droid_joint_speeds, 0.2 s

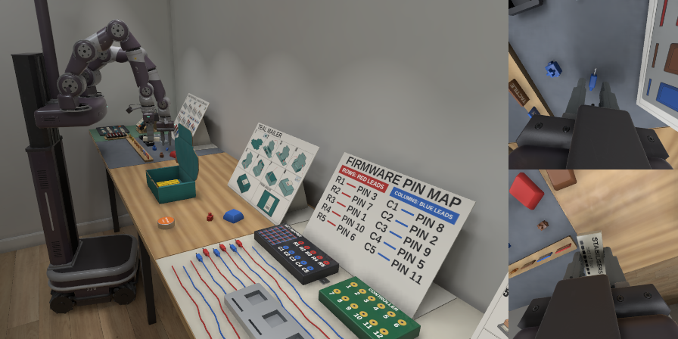R joints -3 28 19 120 2 13 0, 372 -170 948, 0 1 -100, 1 -100 -1, 36. L joints -14 43 38 79 -1 20 98, 442 91 842, -1 0 -100, 99 -11 -1, 26. Torso joints 781. Base. Camera 465 -1950 1396, 22 92 -34, 97 -23 1

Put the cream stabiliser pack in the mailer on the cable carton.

[0.00, 0.00, 0.00, 0.00, 0.00, 0.00, 0.00, 0.67, -0.02, 0.18, 0.04, -0.11, 0.03, -0.14, -0.04, 0.76, 0.000, 0.000, 0.000, 0.00]
